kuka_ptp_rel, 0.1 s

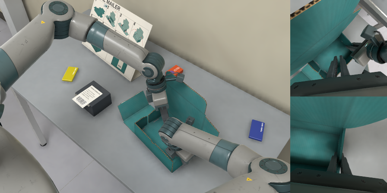R joints 80 25 -111 107 57 -73 101, 579 -108 29, 25 -8 -96, -16 -99 4, 13. L joints 93 22 -111 95 97 -53 26, 610 2 144, 0 -30 -95, -69 -69 22, 11. Torso joints 781. Base. Camera 70 -372 1038, 49 44 -75, 66 -75 -1

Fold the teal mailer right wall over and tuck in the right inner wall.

R: PTP_REL {A1 -0.10, A2 -0.03, A3 -0.04, A4 -0.08, A5 -0.11, A6 0.06, A7 0.02}
R: GRIP(11.0)
L: PTP_REL {A1 -1.10, A2 -1.54, A3 0.55, A4 -2.02, A5 0.95, A6 2.01, A7 5.41}
SET_torso({t1 1.2})
